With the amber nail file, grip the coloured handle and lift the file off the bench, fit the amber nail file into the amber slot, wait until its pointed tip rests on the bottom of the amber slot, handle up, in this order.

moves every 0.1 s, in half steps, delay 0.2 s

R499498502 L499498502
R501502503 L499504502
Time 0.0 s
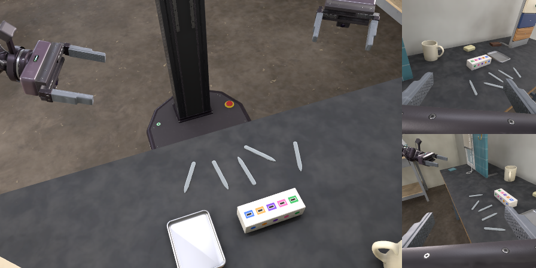C553 R444611372596528499498503400110e366530430 L578624408469524408405499532110e598550526

R501514503e501518498 L501516503e500518500
R501530503e500534500 L501530503e500532500
R499542502e503544499 L499540502e499542497
R499548502e503546497 L499546502e495548496
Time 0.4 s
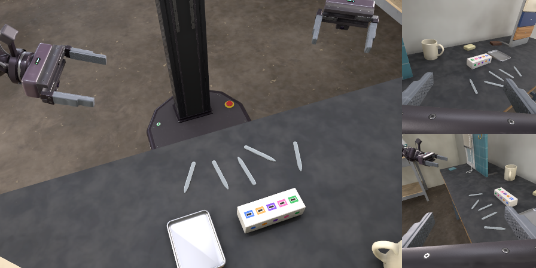C553 R444614372596528499498503400110e367531429 L578627409469524408405499532110e598552526

R501546503e503546497 L499548502e497548497
R499540502e500542500 L499540502e501542498
R499538502e500542500 L501538503e500542500
R499540504e500542500 L501540503e500544500
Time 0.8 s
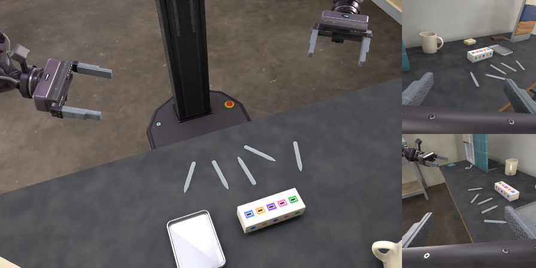C553 R444625372596528499498503400110e367543429 L577638408469524408405499532110e597564526

R501540503e500544500 L501542503e501544498
R500540500e500544500 L499542502e501544498
R499538502e500542500 L499538502e500542500
R499528502e497534501 L499526502e504534501
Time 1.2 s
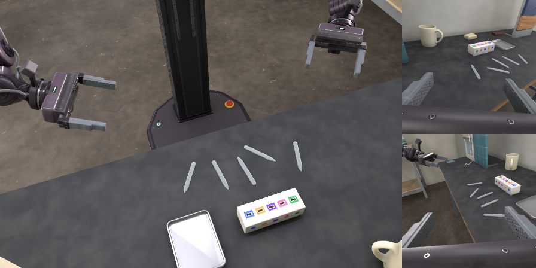C553 R444633372596528499498503400110e367550429 L578646409469524408405499532110e597571526

R501514503e497518501 L501512503e504518500
R500502504
hold
hold
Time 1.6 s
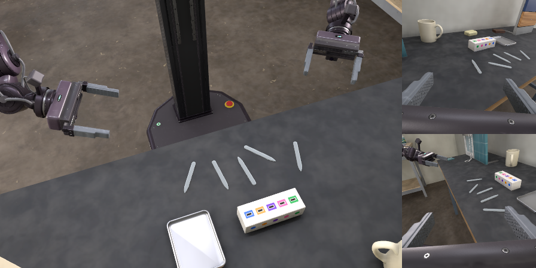C553 R444638372596528499498503400110e366557430 L578651408469524408405499532110e598577526

hold
R532506500500506504460
R567512499503510510460
R588514501504514512460
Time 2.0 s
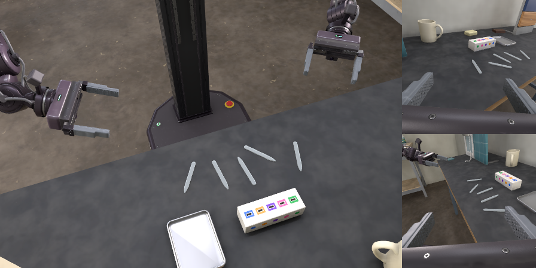C553 R445639372596529499498503400110e366557430 L578651408469524408405499532110e598577526

R594514501501516513500
R598514503501516513460
R597514500503514514460 L499500502
R597516500503514514470
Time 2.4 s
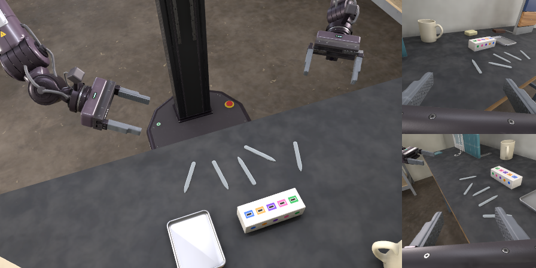C553 R464642372592537490487505401073e368560428 L578651408469524408405499532110e598577526

R597516500503516514500
R594518501503516514500
R594520501503516514500
R594524501503516514500
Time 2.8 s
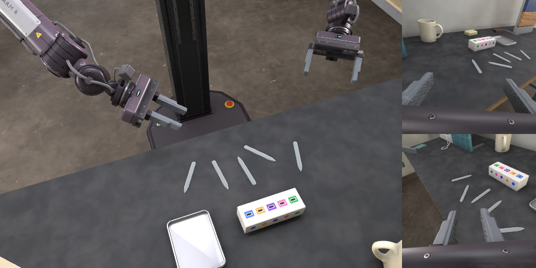C553 R486646372586547481475505403036e374570424 L578651408469524408405499532110e598577526

R592528503502516516500
R588534501502518516500
R585540498504518517500
R581550496503520519500
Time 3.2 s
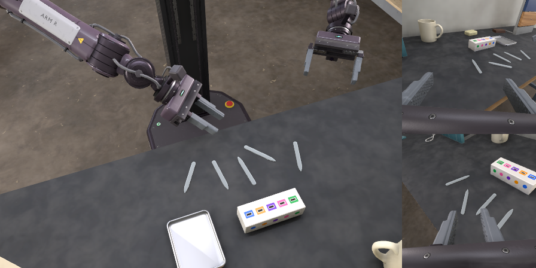C553 R507652371578556472463504407036e386582419 L578651408469524408405499532110e598577526

R571558494503522519500
R549560496503518514500
R527552496502512512500
R510530497
